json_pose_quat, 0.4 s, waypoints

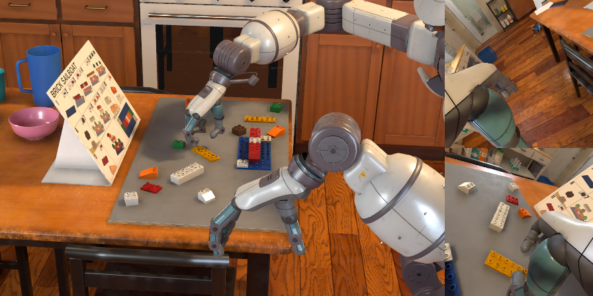R 785 -174 51, 0 0 -100, 76 65 0, 24, tips 24 27 133, 25 89 135, 9 54 93. L 622 594 228, 0 0 -100, -100 0 0, 119, tips 21 13 152, 30 -130 154, 6 -130 154. Base. Camera 633 1671 969, 5 -89 -45, -100 -6 1
{"right": {"position": [0.785, -0.174, 0.051], "rotation": [0.001, -0.416, -0.909, 0.002], "gripper": 0.024, "thumb": [0.024, 0.027, 0.133], "index": [0.025, 0.089, 0.135], "middle": [0.009, 0.054, 0.093]}, "left": {"position": [0.622, 0.594, 0.228], "rotation": [0.000, -0.707, 0.707, 0.001], "gripper": 0.119, "thumb": [0.021, 0.013, 0.152], "index": [0.030, -0.130, 0.154], "middle": [0.006, -0.130, 0.154]}, "base": [0.000, 0.000, 0.000]}

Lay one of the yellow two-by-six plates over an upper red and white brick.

{"right": {"position": [0.782, -0.168, 0.007], "rotation": [-0.001, -0.410, -0.912, -0.001], "index": [0.026, 0.090, 0.135], "middle": [0.009, 0.054, 0.092]}, "left": {"position": [0.621, 0.594, 0.229], "rotation": [0.000, -0.707, 0.707, 0.000]}}
